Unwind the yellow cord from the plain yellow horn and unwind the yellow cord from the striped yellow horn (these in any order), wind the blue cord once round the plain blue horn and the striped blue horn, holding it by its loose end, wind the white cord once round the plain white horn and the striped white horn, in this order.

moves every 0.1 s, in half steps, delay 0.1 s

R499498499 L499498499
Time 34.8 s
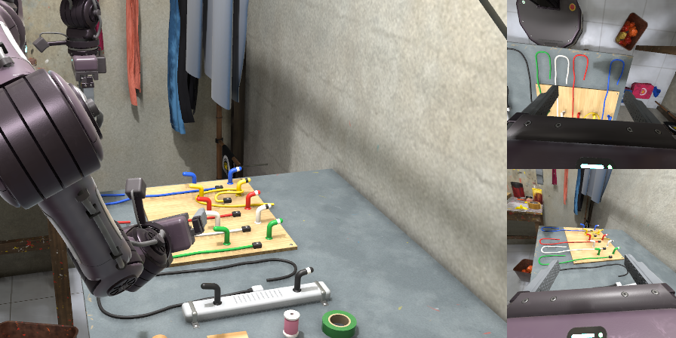C522 R471620484507524597596472500110e459542370 L414605586500600500467500594110e355491597

B500504499
B500515497
B500529493
L493504510 B500541491
R493498513 B500548490
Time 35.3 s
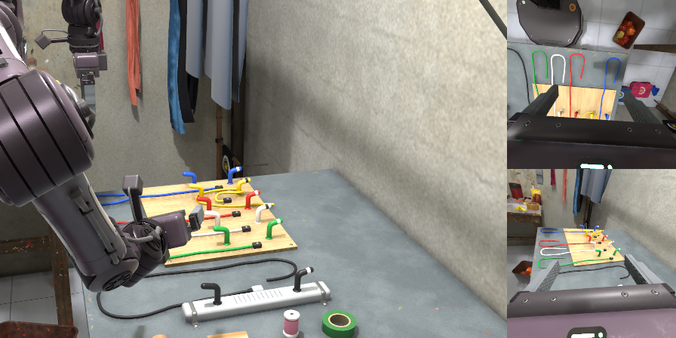C522 R468620492509524597596472498110e454542379 L412605595500600501469499595110e354491608

B500548490
B500542490
B500532492
B500518496
hold
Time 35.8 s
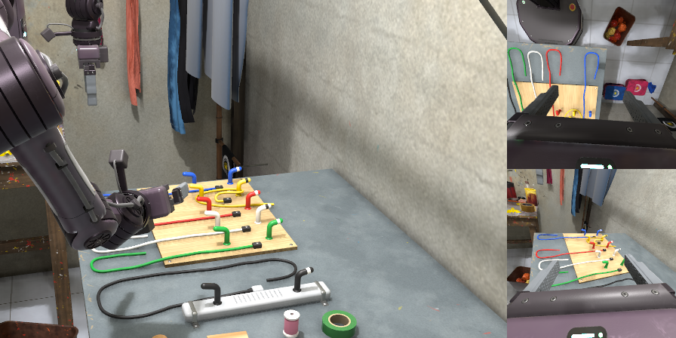C522 R461620511512525596596472495110e444542396 L409606615500600499472501596110e351491628

hold
hold
hold
hold
hold
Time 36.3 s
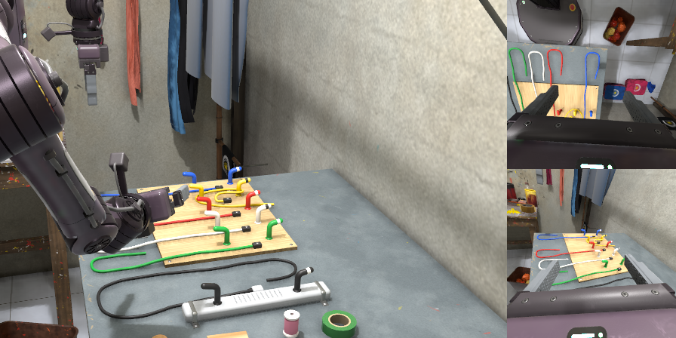C522 R462620509512524596596472495110e444542395 L409605614500600500472500596110e351491628

hold
hold
hold
hold
R499502499 L499502499
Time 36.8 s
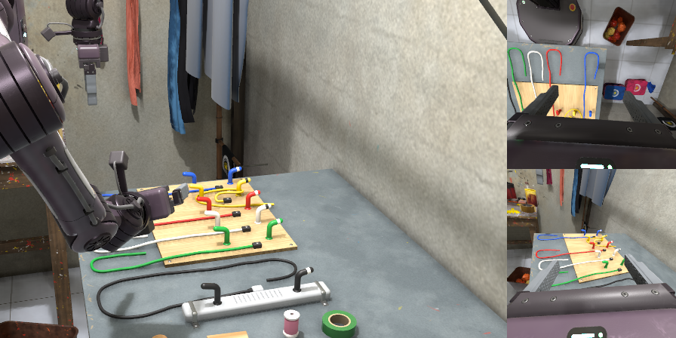C522 R461620509512524596596472495110e444542396 L409605614500600500472500596110e351491628

R497514500e501516501 L497516500e501518501
R497532500e500534500 L497532500e500534500
R497544500e501546501 L497544500e501546501
R499548499e503548503 L499548499e503548506
R499546499e503546503 L499546499e503548506
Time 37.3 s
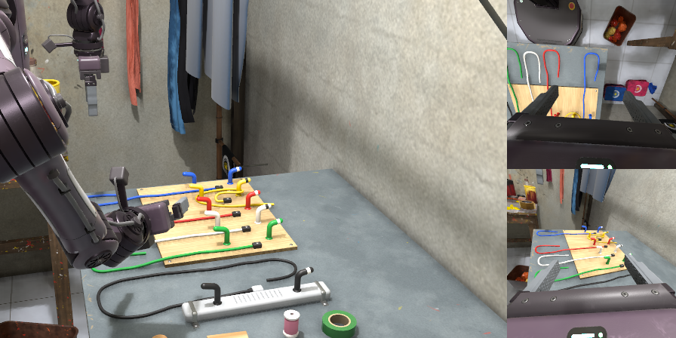C522 R461629509512524596596472495110e445552396 L409615614500600500472500596110e352500629

R499538499e500540500 L499536499e500540500
R499522499e496528496 L497522500e497528494
hold
hold
hold
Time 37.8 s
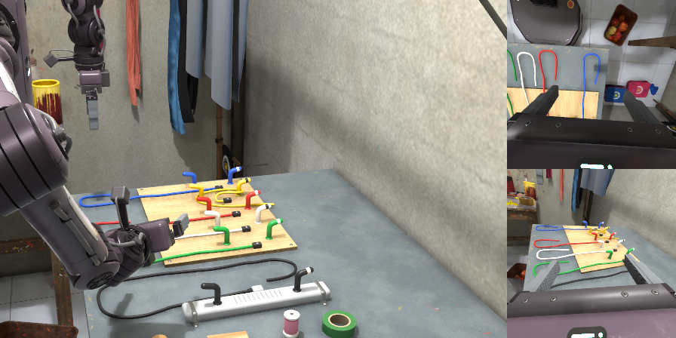C522 R461635509512524596596472495110e444557396 L409620614500600500472500596110e351506628

hold
hold
L506502497501510499460
L514504497503524497460
L525506496506540494460
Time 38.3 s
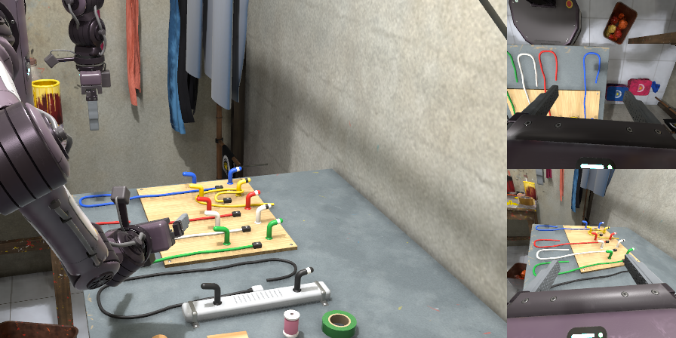C522 R461635509512524596596472495110e444557396 L410621614501600501480499598108e352507629

L538510495507554490460
L547512494508566488460
L549512494510572490460
L551514493511574488460e523534522
L551516493511574488466e523532519
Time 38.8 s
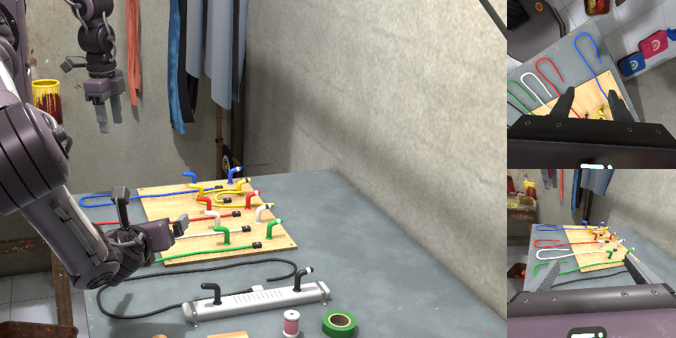C522 R461635509512524596596472495110e444557396 L424624613512599505541490591042e358515635

L548516493512574490500e518540519
L549516494515572490500e513552521
L551516493518572490500e513562521
L548518493521570492500e518564519
L544518495521564492500e534528510
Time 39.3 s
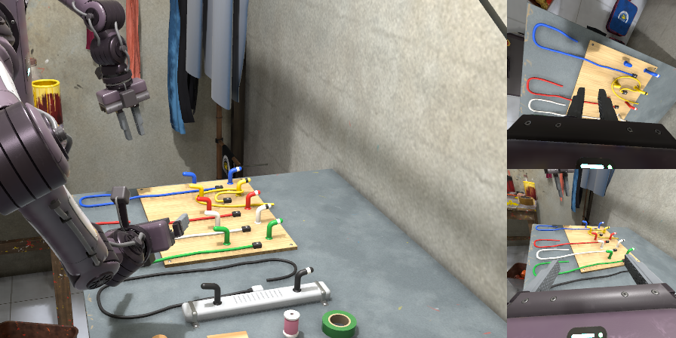C522 R461635509512524596596472495110e444557396 L438629611525597507587475541022e363530640

L542516496521560492500e547486503
L545516493521564492500e555472500
L548520493522568491500e558478497
L548524493525570491500e568472492
L549524494529568492500e580468488
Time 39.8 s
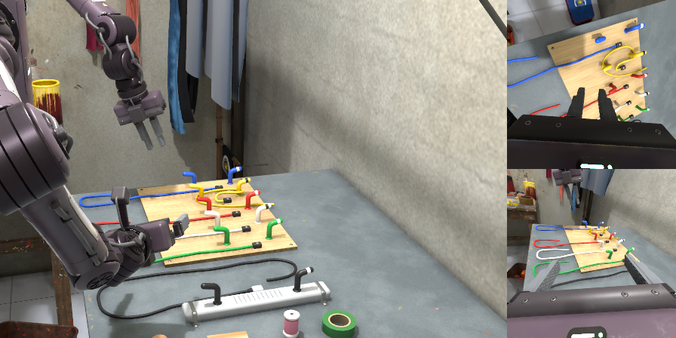C522 R461635509512524596596472495110e444557396 L452636609537592509589467470022e378524640

L551524493532568492500e584476484
L551526493534568493500
L549526494537566493500
L549526494538566492500
L547526494537564493500e562512481
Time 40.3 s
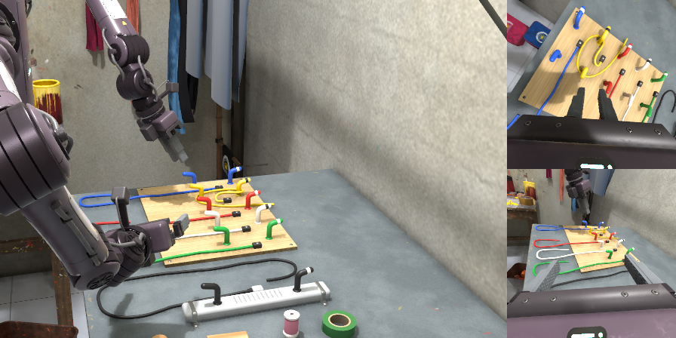C522 R461635509512524596596472495110e444557396 L467644608549586512549483415022e401521635

L542524496532558495500
L534520496527546495500
L524512498520534497500e532510486
L513506498511520497500e510512498
L503502500504508498500e501508501
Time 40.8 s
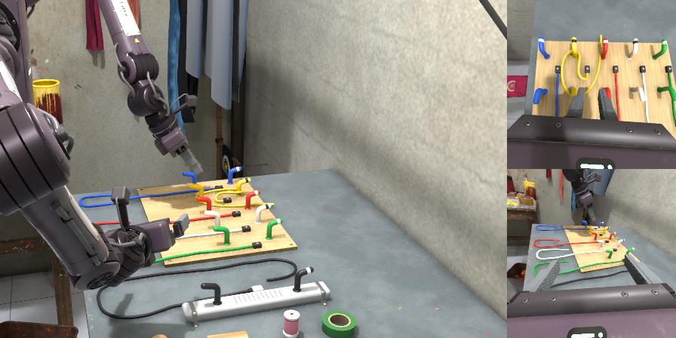C522 R461635509512524596596472495110e444557396 L474648607556583510519500402022e410524631

hold
R499498501
hold
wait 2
L497496500
hold
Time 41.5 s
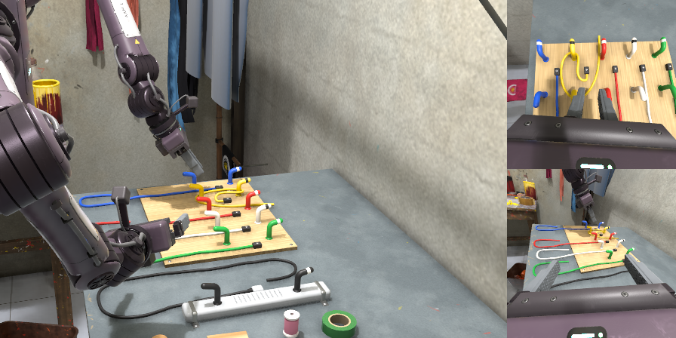C522 R461635509512524596596472495110e444557396 L474648607556582510518500402022e410524631

hold
L497500500
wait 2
L497498503
L495494511503500500500
L492488523504500501500
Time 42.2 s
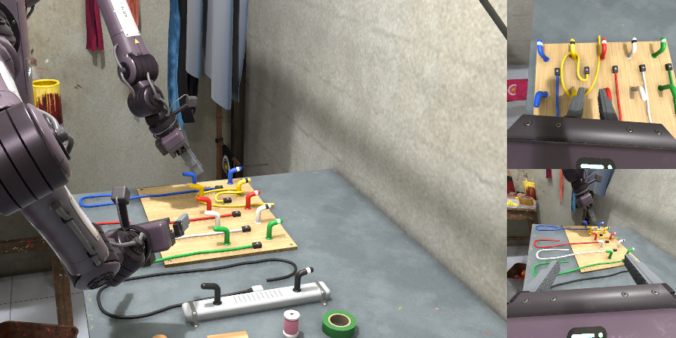C522 R461635509512524596596472495110e444557396 L474648607556582511518500402022e409524632

L491484533506500500500
L490478543507498501500
L484476551509498503500e464486512
L479472557509498503500e454488514
L475472559509498503500e449484513
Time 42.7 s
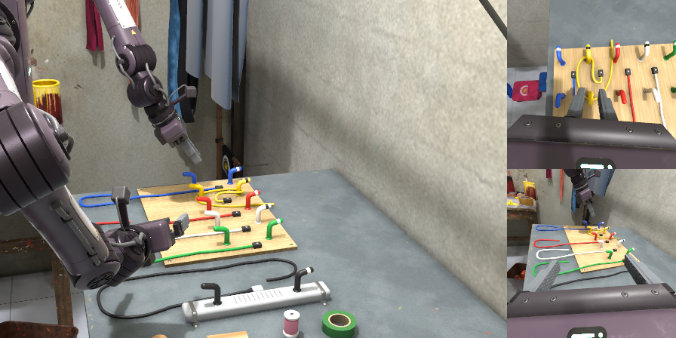C522 R461635509512524596596472495110e444557396 L471643619554582516519507402022e400520635

L472470559507498504500e445486511
L469470553506500506500e439490512
L466474548506500506500e437496512
L464478538502498504500e435504510
L464482526499500504500e434510509
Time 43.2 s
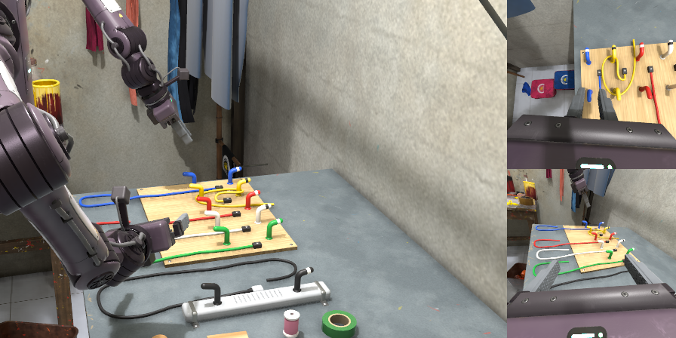C522 R461635509512524596596472495110e444557396 L463635633551584521519513403022e382518638

L468486516497502503500e434520509
L475490512494500500500e438528507
L482494510494496497500e445532506
L489496506493494496500e451542506
L496498496490496496500e453550506
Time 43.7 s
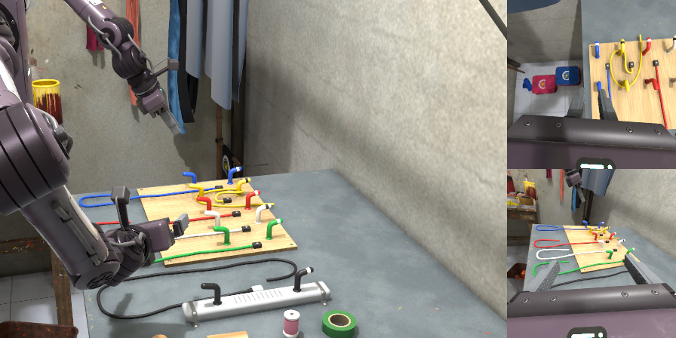C522 R461635509512524596596472495110e444557396 L457633638550585518521509403022e365525640

L502502483490498496500e465556505
L509504470489502495500e475556504
L515504461489504495500e483556503
L520502456489506495500e489558503
L524500451490510496500
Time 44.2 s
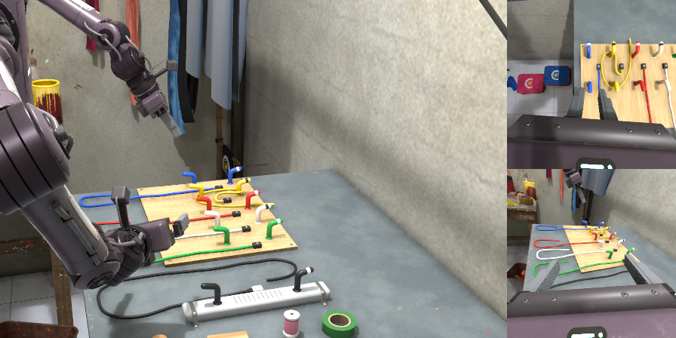C522 R461635509512524596596472495110e444557396 L459634631554584508520497402022e358539640

L527498448490512496500
L527498448490512496500
L526496450491512495500
L524492454494510494500e516530501
L520492458496510496500
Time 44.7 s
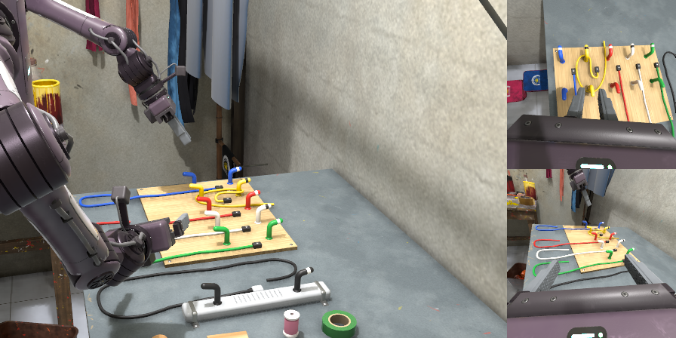C522 R461635509512524596596472495110e444557396 L468634616558582494508487401022e360550641

L519490466496510496500
L509496473496508499500
L507496481
L504496490500502500500
hold
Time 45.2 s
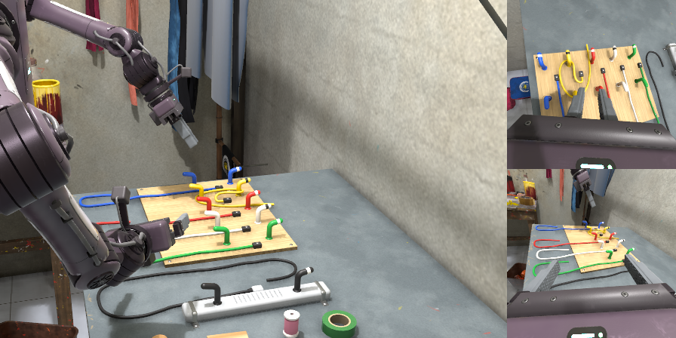C522 R461635509512524596596472495110e444557396 L471632610558580489502485401022e362554641

L499498499
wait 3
L499502499
L501512496503498500500
L506526494506494500500
L513548493508490500500e524544495
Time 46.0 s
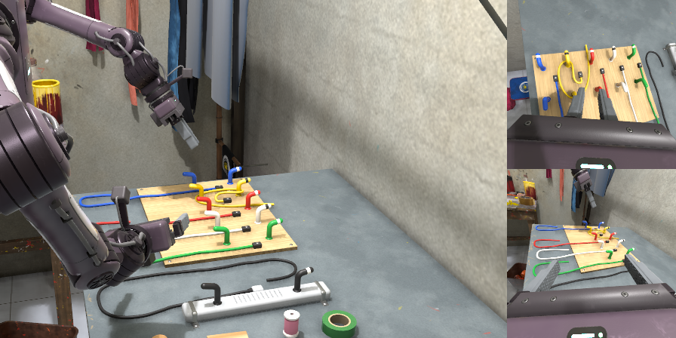C522 R461635509512524596596472495110e444557396 L472635609558581492504487401022e363557640

L517566491513488501500
L521574490514486502500
L520574491514484502500
L513562493511488503500
L508548494507492501500
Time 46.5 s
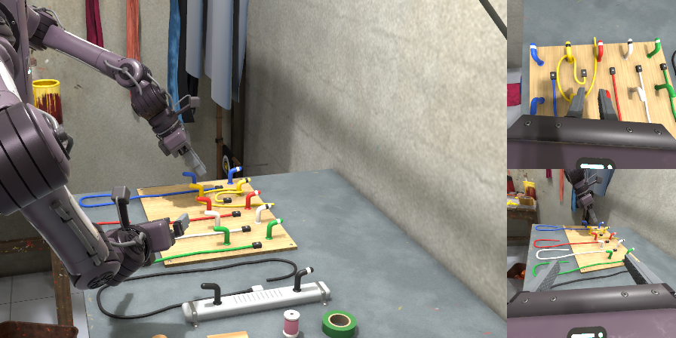C522 R461635509512524596596472495110e444557396 L477653607557582507515498401022e372574636

L507542498
L507542498501500499500
L507540501
L507540501
L507534501
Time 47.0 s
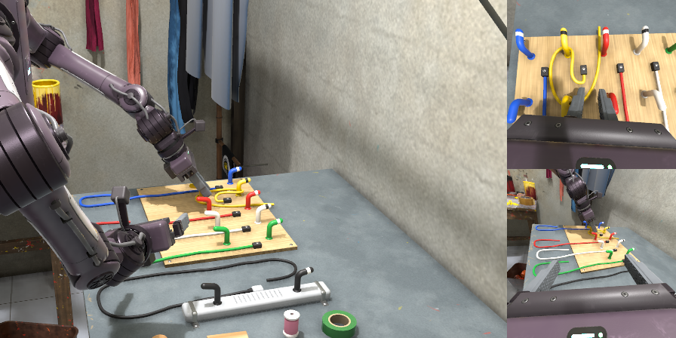C522 R461635509512524596596472495110e444557396 L480665607557582510517500402022e375581633

L504528501
L500516500
hold
hold
L499498499499500499478
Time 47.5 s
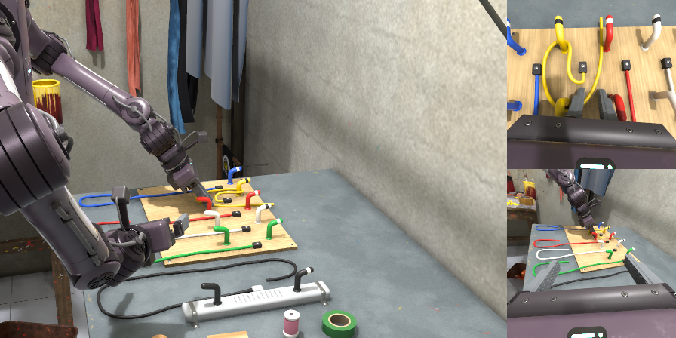C522 R461635509512524596596472495110e444557396 L481670607557582510517500402022e376583631

L500498500
L499498501
hold
hold
hold
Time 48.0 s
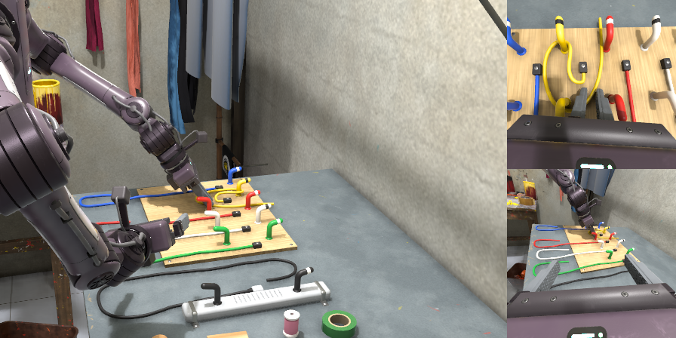C522 R461635509512524596596472495110e444557396 L481670607557581509517499401005e376583631

hold
hold
L483492495501502501500
L466482492503504503500
L450468491507508504500
L442452492509510505500
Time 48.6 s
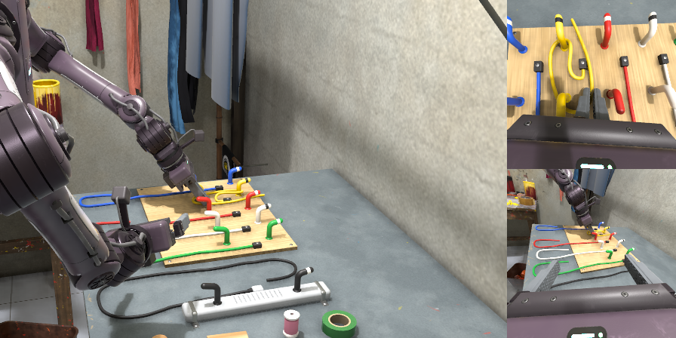C522 R462635509512524596596472495110e444557396 L476668606557582510515501401005e372578634

L451440503509510505500
L472430515509508503500
L498430528509506503500
L519436538509506503500
L544448550508506500500
